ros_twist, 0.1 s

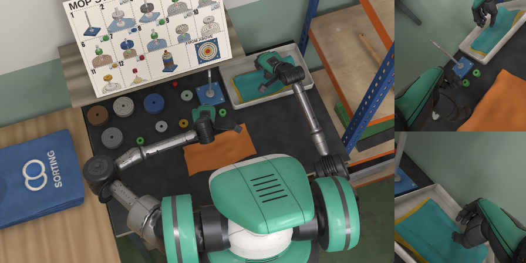R 669 -143 64, 20 4 -98, 89 41 20, 24, tips 15 27 125, 21 66 125, 4 66 125, -13 67 122, -27 69 109. L 469 77 91, 3 0 -100, -99 11 -3, 51, tips 15 -14 124, 21 -80 125, 4 -81 125, -13 -80 122, -27 -82 109. Base. Camera -278 143 1709, 41 -1 -91, -12 -99 -4

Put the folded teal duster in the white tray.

right_twist: {linear: {x: -0.009, y: 0.020, z: -0.028}, angular: {x: 0.02, y: -0.03, z: 0.05}}
right_gripper: {position: 0.024}
right_thumb: {thumb_x: 0.000, thumb_y: 0.000, thumb_z: 0.000}
right_index: {index_x: 0.000, index_y: 0.000, index_z: 0.000}
right_middle: {middle_x: 0.000, middle_y: 0.000, middle_z: 0.000}
right_ring: {ring_x: 0.000, ring_y: 0.000, ring_z: 0.000}
right_little: {little_x: 0.000, little_y: 0.000, little_z: 0.000}
left_twist: {linear: {x: -0.040, y: 0.113, z: -0.010}, angular: {x: -0.01, y: 0.04, z: 0.11}}
left_gripper: {position: 0.051}
left_thumb: {thumb_x: 0.000, thumb_y: 0.000, thumb_z: 0.000}
left_index: {index_x: 0.000, index_y: 0.000, index_z: 0.000}
left_middle: {middle_x: 0.000, middle_y: 0.000, middle_z: 0.000}
left_ring: {ring_x: 0.000, ring_y: 0.000, ring_z: 0.000}
left_little: {little_x: 0.000, little_y: 0.000, little_z: 0.000}
cmd_vel: {linear: {x: 0.000, y: 0.000}, angular: {z: 0.00}}
